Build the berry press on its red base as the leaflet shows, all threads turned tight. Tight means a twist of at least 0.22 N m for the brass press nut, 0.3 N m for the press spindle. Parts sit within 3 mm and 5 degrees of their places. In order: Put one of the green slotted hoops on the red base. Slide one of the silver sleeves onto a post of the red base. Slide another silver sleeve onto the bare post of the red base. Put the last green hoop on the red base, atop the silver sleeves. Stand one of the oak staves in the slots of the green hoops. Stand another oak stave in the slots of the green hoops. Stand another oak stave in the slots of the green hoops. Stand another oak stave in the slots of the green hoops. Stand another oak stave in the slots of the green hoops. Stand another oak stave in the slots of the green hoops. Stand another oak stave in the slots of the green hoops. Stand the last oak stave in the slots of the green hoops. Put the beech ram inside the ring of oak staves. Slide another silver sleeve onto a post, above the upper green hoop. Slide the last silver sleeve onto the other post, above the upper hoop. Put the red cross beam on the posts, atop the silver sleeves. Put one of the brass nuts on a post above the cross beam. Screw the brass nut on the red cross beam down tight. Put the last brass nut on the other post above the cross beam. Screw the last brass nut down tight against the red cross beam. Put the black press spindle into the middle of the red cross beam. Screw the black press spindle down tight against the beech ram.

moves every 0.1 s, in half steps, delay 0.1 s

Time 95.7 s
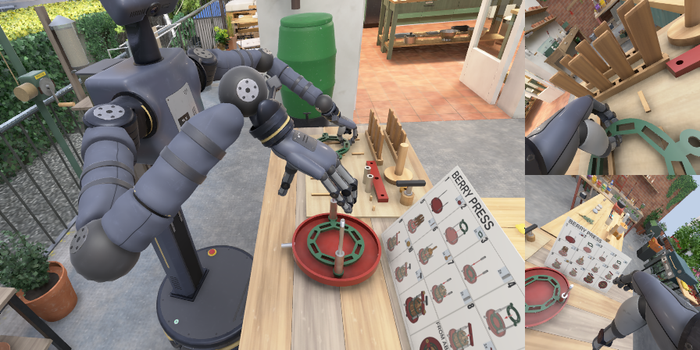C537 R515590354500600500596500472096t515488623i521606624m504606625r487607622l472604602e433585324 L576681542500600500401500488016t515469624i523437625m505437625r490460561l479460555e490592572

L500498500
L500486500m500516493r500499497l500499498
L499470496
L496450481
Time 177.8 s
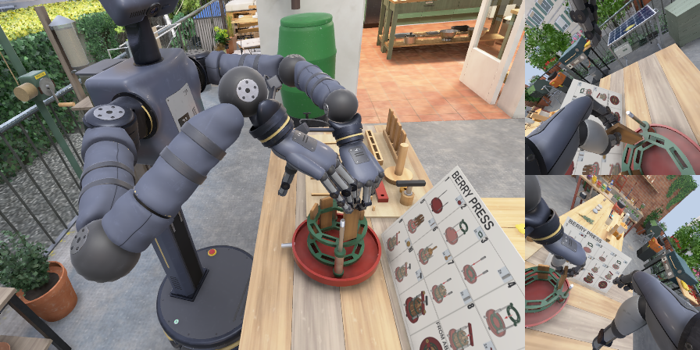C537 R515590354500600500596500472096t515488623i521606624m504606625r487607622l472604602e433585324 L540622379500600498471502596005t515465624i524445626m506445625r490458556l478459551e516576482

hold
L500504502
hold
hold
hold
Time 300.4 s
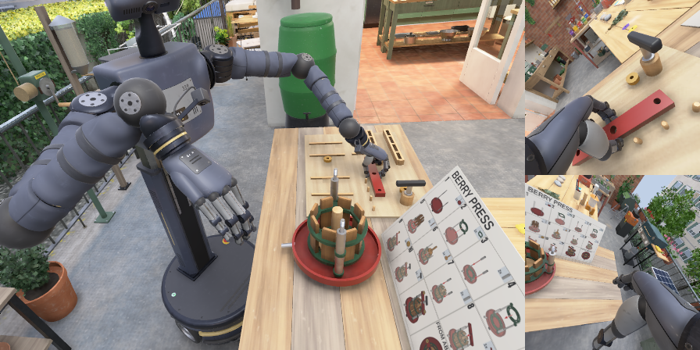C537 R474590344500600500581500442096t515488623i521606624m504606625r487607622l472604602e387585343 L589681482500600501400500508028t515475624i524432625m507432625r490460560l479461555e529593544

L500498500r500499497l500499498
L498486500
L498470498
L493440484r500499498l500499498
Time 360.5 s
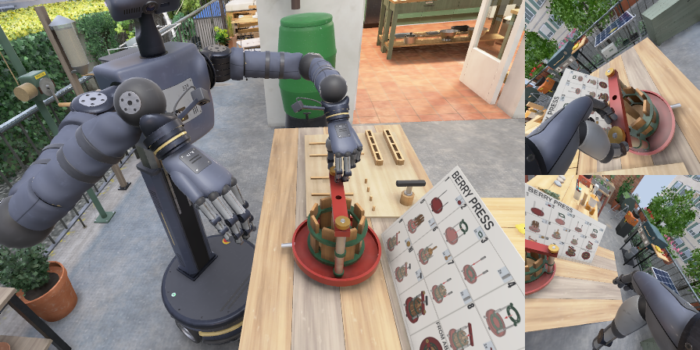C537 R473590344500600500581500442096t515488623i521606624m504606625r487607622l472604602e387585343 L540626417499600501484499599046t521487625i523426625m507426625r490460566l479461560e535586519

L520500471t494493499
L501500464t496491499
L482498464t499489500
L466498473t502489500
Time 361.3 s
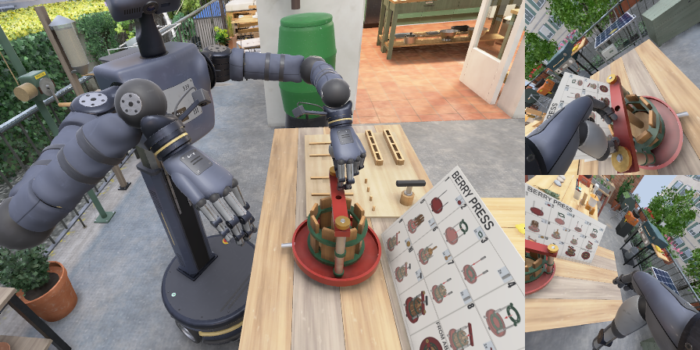C537 R473590344500600500581500442096t515488623i521606624m504606625r487607622l472604602e387585343 L536626409499600501485499599029t513470623i523426625m507426625r490460566l479461560e535586513

L499502536t505509501
L516502532t501507501
L525502527t497508501
L520502524t494506501
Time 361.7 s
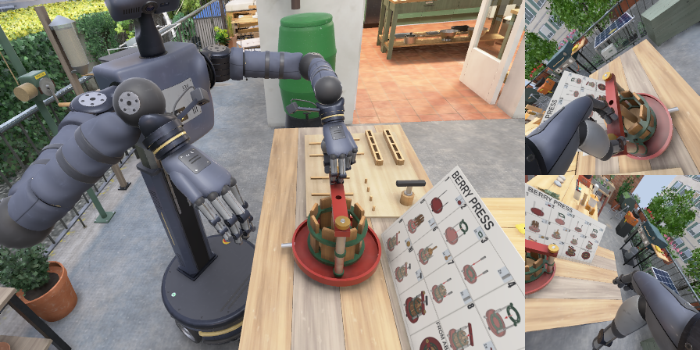C537 R473590344500600500581500442096t515488623i521606624m504606625r487607622l472604602e387585343 L536626416499600501485499599036t522478624i523426625m507426625r490460566l479461560e535586520

L510502522t492504500
L502500513t495500499
Lt498499499
Lt500498500
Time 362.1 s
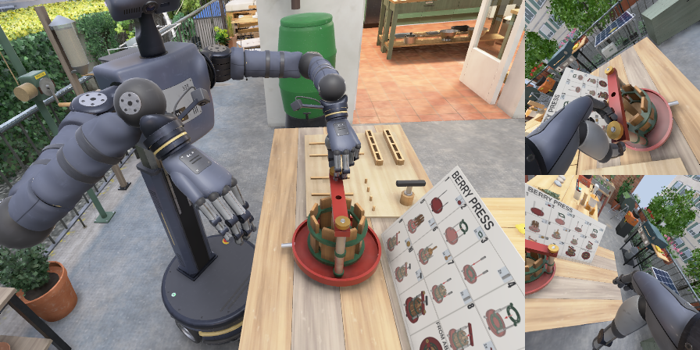C537 R474590344500600500581500442096t515488623i521606624m504606625r487607622l472604602e387585343 L538627420499600501484499599041t515482624i523426625m507426625r490460566l479461560e535586523

hold
hold
hold
L502500492
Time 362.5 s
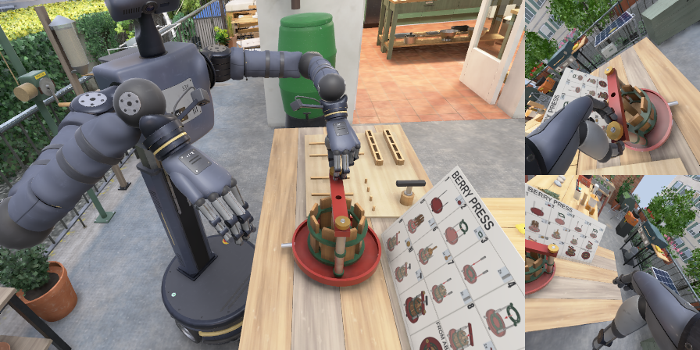C537 R473590344500600500581500442096t515488623i521606624m504606625r487607622l472604602e387585343 L538627420499600501485499599039t515481624i523426625m507426625r490460566l479461560e535586523

L505500485
L519500485
L533500488
L533500478t499496499
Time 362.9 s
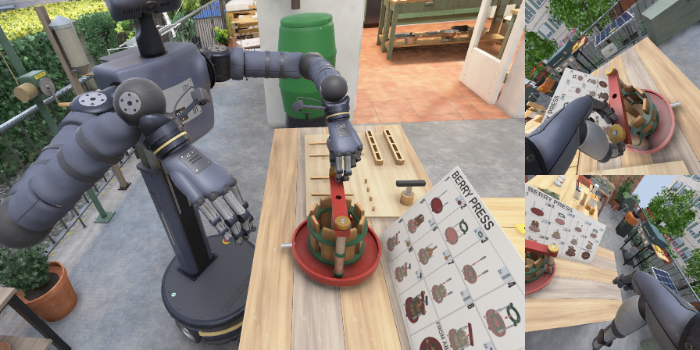C537 R473590344500600500581500442096t515488623i521606624m504606625r487607622l472604602e387585343 L540627417499600501485499599043t516484625i523426625m507426625r490460566l479461560e535586520

L521500463
L500500457t500495499
L482498458
L465500473t502497500
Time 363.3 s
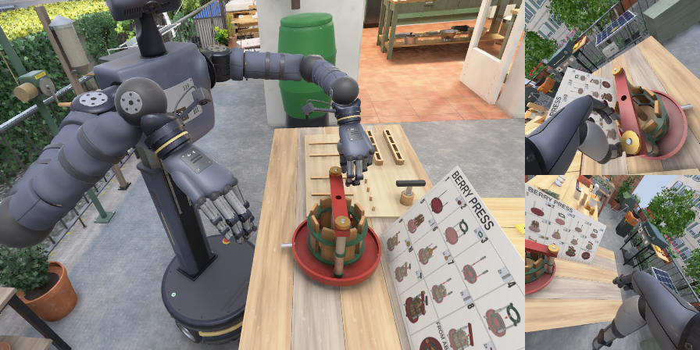C537 R474590344500600500581500442096t515488623i521606624m504606625r487607622l472604602e387585343 L544627410499600501485499599039t513480624i523426625m507426625r490460566l479461560e535586512

L455500489
L455500512t505500501
L460502529t505503501e502496531
L478504541t504505501
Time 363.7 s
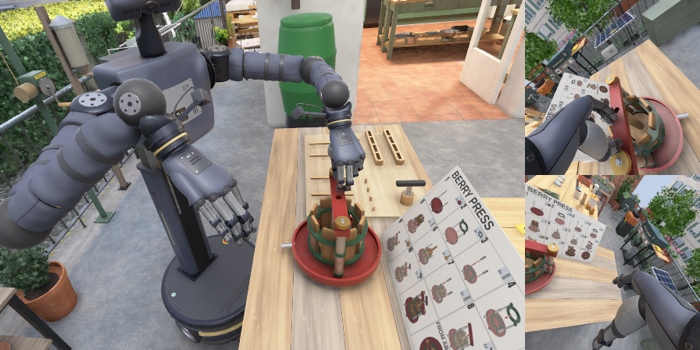C537 R473590344500600500581500442096t515488623i521606624m504606625r487607622l472604602e387585343 L535626409499600501485499599035t515476624i523426625m507426625r490460566l479461560e535586513

L500502543t501505501
L519500536t499503500
L532500526t497501500
L539500510
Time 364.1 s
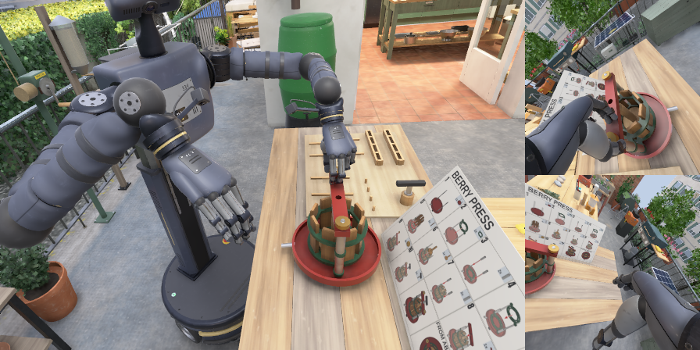C537 R473590344500600500581500442096t515488623i521606624m504606625r487607622l472604602e387585343 L536627417499600501485499599040t518481625i523426625m507426625r490460566l479461560e535586521

L544500492
L534500474t497498499
L519500463
L498500457t499497499
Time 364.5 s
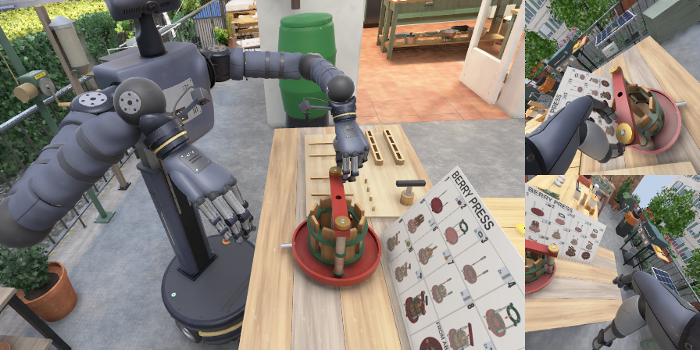C537 R474590344500600500581500442096t515488623i521606624m504606625r487607622l472604602e387585343 L544627415499600501485499599042t513483624i523426625m507426625r490460566l479461560e535586516

L481498460t501497500
L466498473t503497500
L455500489t506498501
L453502509t506501501e502494513
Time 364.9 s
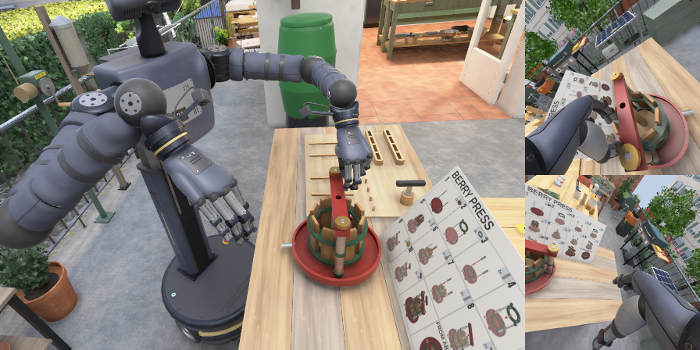C537 R474590344500600500581500442096t515488623i521606624m504606625r487607622l472604602e387585343 L540627407499600501485499599035t511476623i523426625m507426625r490460566l479461560e535587510

L460502529t506504501
L480500541t504505501
L500500545t501505501
L518500536t499502500
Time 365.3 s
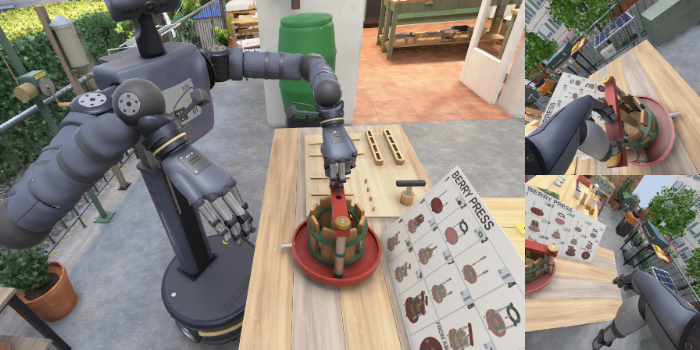C537 R473590344500600500581500442096t515488623i521606624m504606625r487607622l472604602e387585343 L534627413499600501485499599038t518479624i523426625m507426625r490460566l479461560e535586518

L530502526t497501500
L521502520
L507500516
L498500508
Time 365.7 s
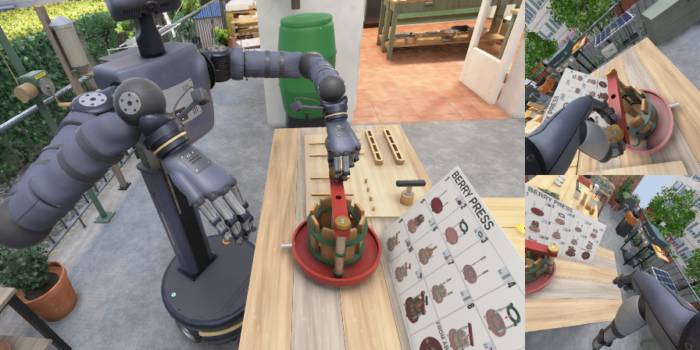C537 R473590344500600500581500442096t515488623i521606624m504606625r487607622l472604602e387585343 L538627419499600501484499599040t515481625i523426625m507426625r490460566l479461560e535586523

Lt500499500
hold
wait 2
Lt500494500i500504501m500504501
hold
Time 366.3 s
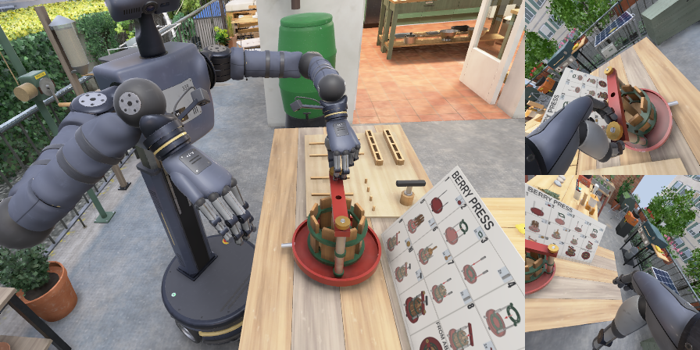C537 R474590344500600500581500442096t515488623i521606624m504606625r487607622l472604602e387585343 L538627420499600501485499599039t515480625i523426625m507426625r490460566l479461560e535586523

Li500504500m500505500
Lt500495500i500507500m500506500
Lt500500499i500507500m500506500
Li500506500m500501500
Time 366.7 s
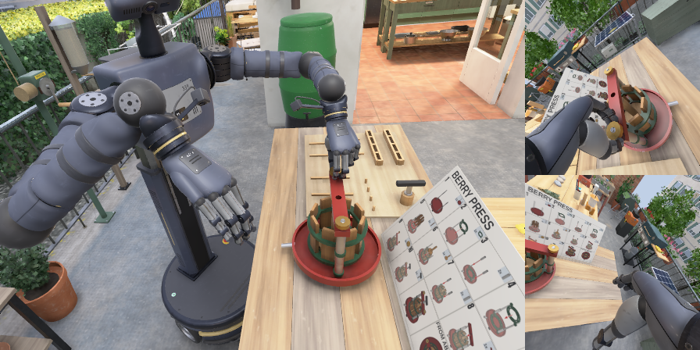C537 R473590344500600500581500442096t515488623i521606624m504606625r487607622l472604602e387585343 L538627420499600501485499599028t515475625i524432626m507432626r490460566l479461560e535586523

Lt500492498i500503498m499504498
Lt502479495i499507497m499508496r500500498l500500498
Lt503469490i498512495m499513494r500500497
Lt503467488i498514496m499515494l501500497
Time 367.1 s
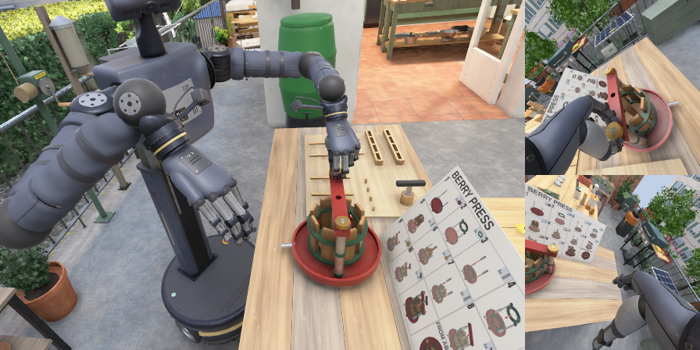C537 R473590344500600500581500442096t515488623i521606624m504606625r487607622l472604602e387585343 L538627420499600501485499599025t515474624i524435625m506433625r490460565l479461559e535586523

Lt503469489r500500497
Lr500500497l501500498
Lr500500497l500500498
Lt503470488i498514495r500500497l500500498
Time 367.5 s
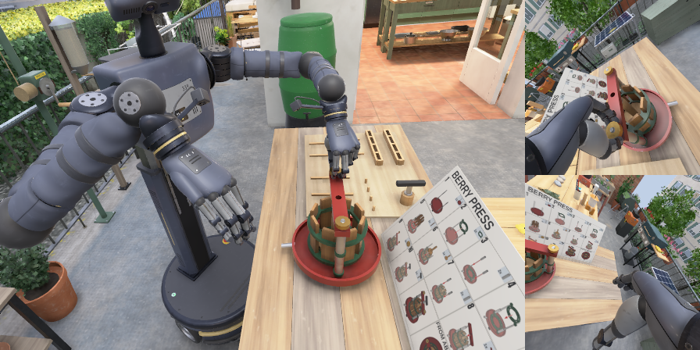C537 R473590344500600500581500442096t515488623i521606624m504606625r487607622l472604602e387585343 L538627420499600501485499599024t515473624i524435625m505433625r490460562l479461556e535586523

hold
L502500500500512500500r500500497l500499498
L502500500500532500500
L500500500500546500500
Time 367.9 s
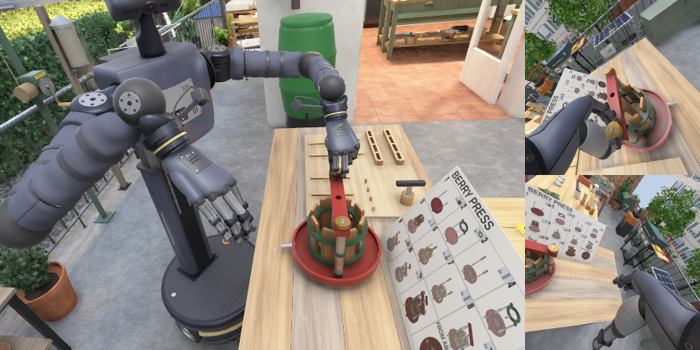C537 R473590344500600500581500442096t515488623i521606624m504606625r487607622l472604602e387585343 L538627420499600501491499600023t516472624i524435625m505433625r491460559l479460554e535586522

L500500498500550500500t500471489r499499499l500499498
L500500498500552500500
L500500498500552500500
L500500498500552500500m501515494r500499499l500499499
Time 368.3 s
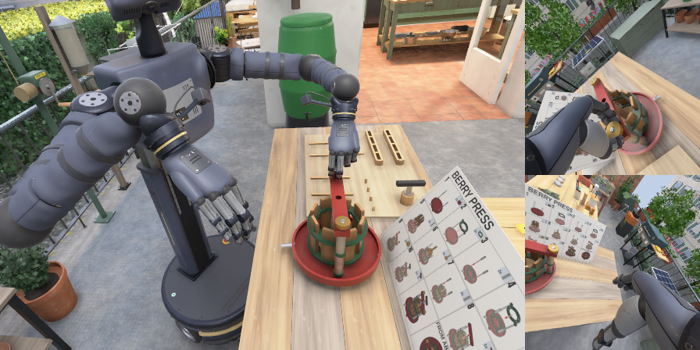C537 R473590344500600500581500442096t515488623i521606624m504606625r487607622l472604602e387585343 L538627420500600501528499596023t518472624i524435625m505434625r490460557l478459552e535588518

L500500500500552500500
L498500498500552500500t498470488r500499499
L498500498500552500500
L498500500500552500500
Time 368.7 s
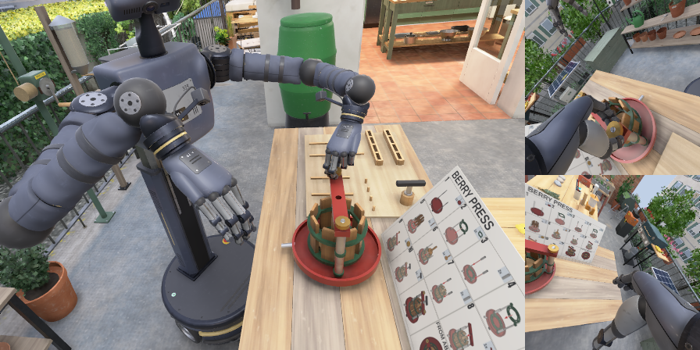C537 R474590344500600500581500442096t515488623i521606624m504606625r487607622l472604602e387585343 L538627420500600501562499578023t518472624i524435625m506434625r490459556l478458551e534589509

L498500500500552500500t497470488m499514494r500498499
L498500498500554500500
L498500500500554500500
L498500500500542500500t495470488
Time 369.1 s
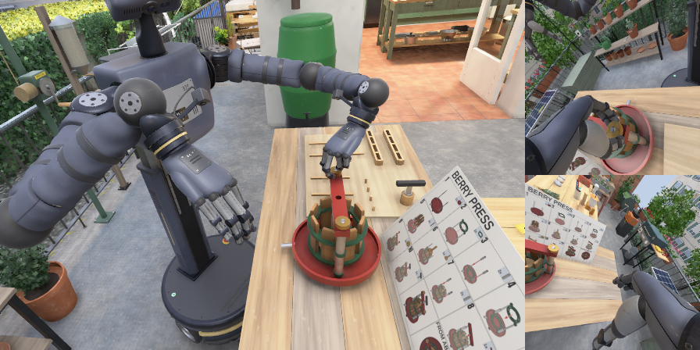C537 R474590344500600500581500442096t515488623i521606624m504606625r487607622l472604602e387585343 L538627420500600501587499549023t519472624i524435625m505434625r490457556l478458551e532589499

hold
hold
Lt493471488
hold
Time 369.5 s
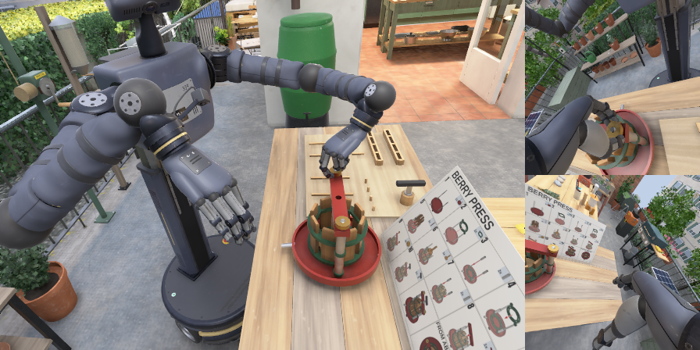C537 R474590344500600500581500442096t515488623i521606624m504606625r487607622l472604602e387585343 L538627420500600501593499538022t519472624i524435625m505434625r490457556l478458551e532588496

Lt495485496i499508498m501507498
Lt501500500i500500501m500501500
Lt500501500i500498500m500498500
L498500498t500502500i500497500m500497500
Lt499502500i500496500m500496500
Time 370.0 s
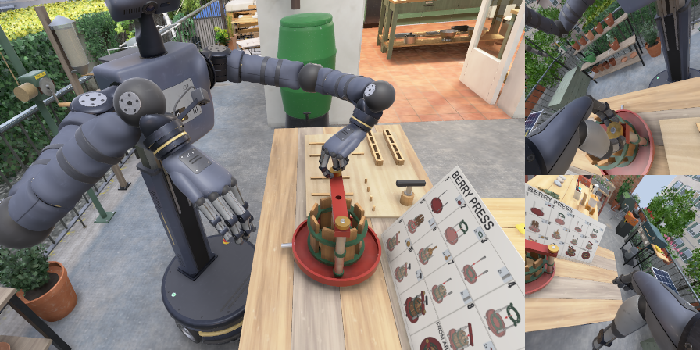C537 R473590344500600500581500442096t515488623i521606624m504606625r487607622l472604602e387585343 L538627420501600501593499537027t521475624i524433625m505433625r490457556l478458551e532588496

L500500500500502500500t498506500i500493500m500494500r500501502l500501501
Lt495506500i500495500m501495500r500504503l501503503
Lr500501505l500502504
Lt497501500r500501504l501502506
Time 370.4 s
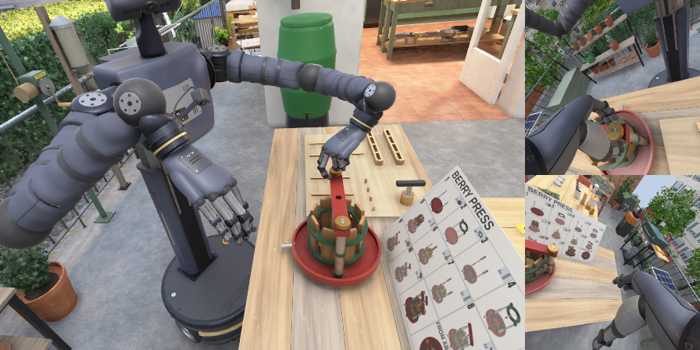C537 R473590344500600500581500442096t515488623i521606624m504606625r487607622l472604602e387585343 L538627420500600501593499536039t517481625i524427625m506427625r490460559l478460553e532588496

Lr500500507
Lt499499500r500501505l501500504
Lr500500504l500500502
Ll500500502
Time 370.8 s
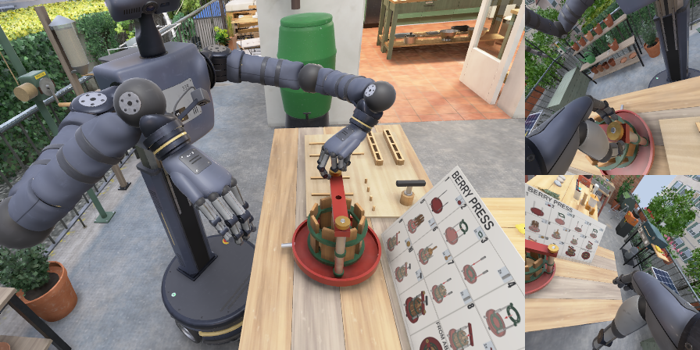C537 R473590344500600500581500442096t515488623i521606624m504606625r487607622l472604602e387585343 L538627420501600501593499536039t515481625i524427625m506427625r490460566l479461559e532588496

Lr500500501l500500501
hold
L500494500
L500484500
L498470500
L498458500
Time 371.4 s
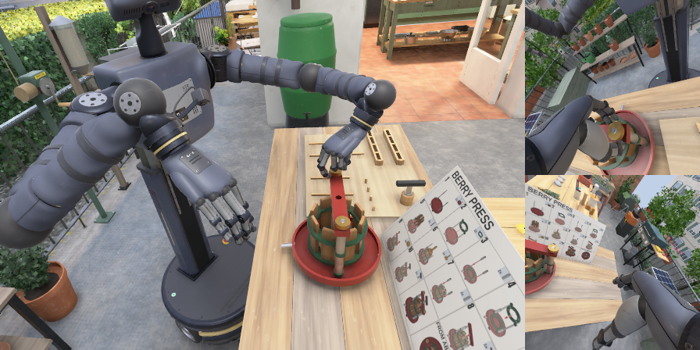C537 R474590344500600500581500442096t515488623i521606624m504606625r487607622l472604602e387585343 L538625420501600501593499537039t515481625i524427625m506427625r490460566l479461560e532587495

L500460500
L500470502
L500484500
hold
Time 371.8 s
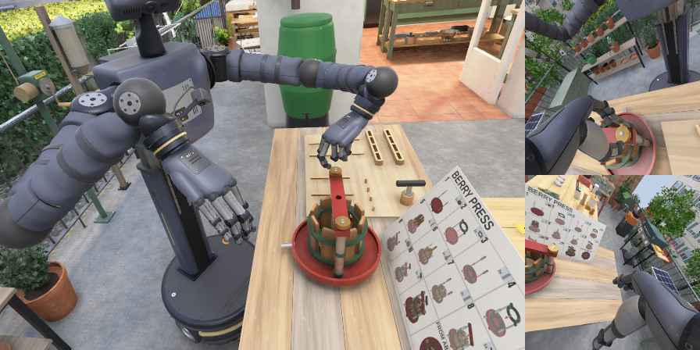C537 R473590344500600500581500442096t515488623i521606624m504606625r487607622l472604602e387585343 L538617420501600501593499536039t515481625i524427625m506427625r490460566l479461560e532584495

hold
hold
L500500502
hold
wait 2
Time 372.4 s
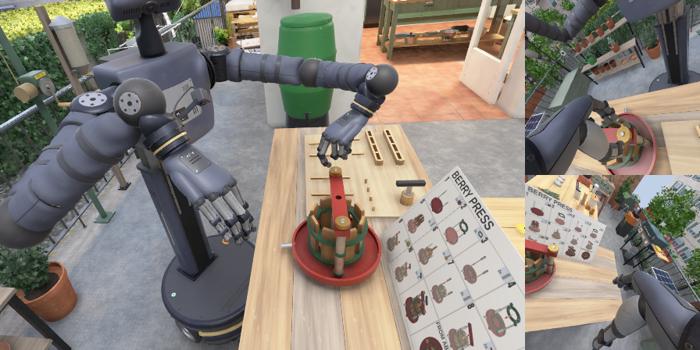C537 R473590344500600500581500442096t515488623i521606624m504606625r487607622l472604602e387585343 L538617420501600501593499537039t515481625i524427625m506426625r490460566l479461560e532584495

B500500496
B500500486
B500500470
R496500497 L497500495 B500500454
B500500441
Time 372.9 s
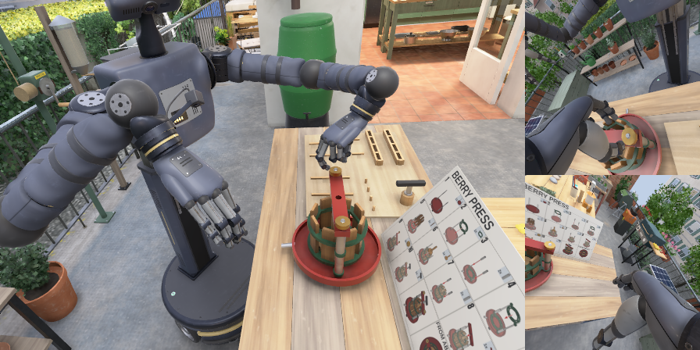C537 R466590341500600500578500437096t515488623i521606624m504606625r487607622l472604602e376585345 L534617412500600501595500531039t515481625i524427625m506427625r490460566l479461560e533584485

R494500497 L495498495 B500500433
R496500499 B500500430
B500500430
B500500434
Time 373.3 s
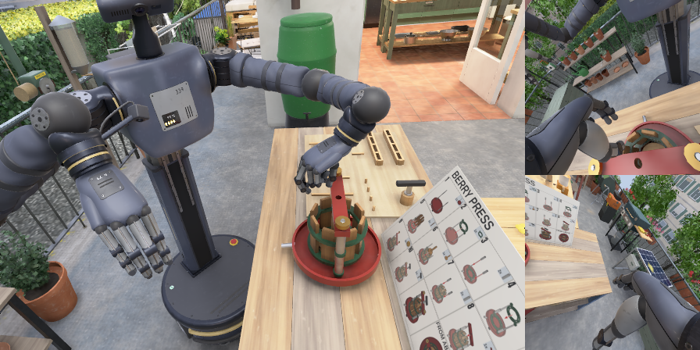C537 R435590331500600500564500423096t515488623i521606624m504606625r487607622l472604602e348585355 L517617387501600501599499511039t515481625i524427625m506427625r490460566l479461560e531584458

B500500441
B500500452
L502500502 B500500465
L504500503500500500500 B500500481
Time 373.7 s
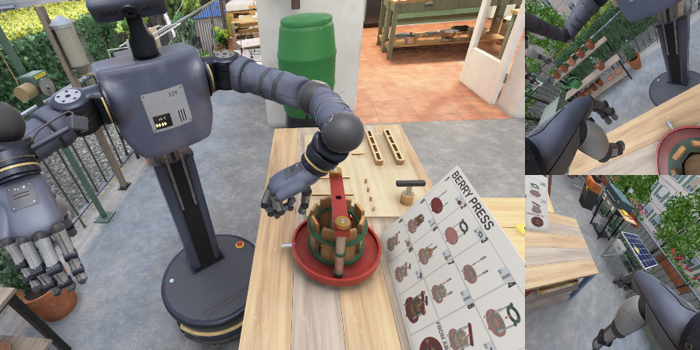C537 R410590328500600500550500413096t515488623i521606624m504606625r487607622l472604602e330585365 L500617370501600501600499495039t515481625i524427625m506426625r490460566l479461560e526584440

R506498503
R508498502 L506500503
hold
R500500500
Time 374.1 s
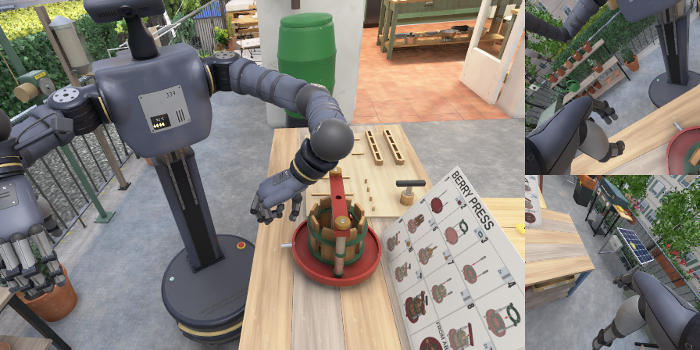C537 R408590329500600500548500412096t515488623i521606624m504606625r487607622l472604602e329585365 L498617369501600501600499493039t515481625i524427625m506426625r490460566l479461560e526584439

hold
hold
hold
hold
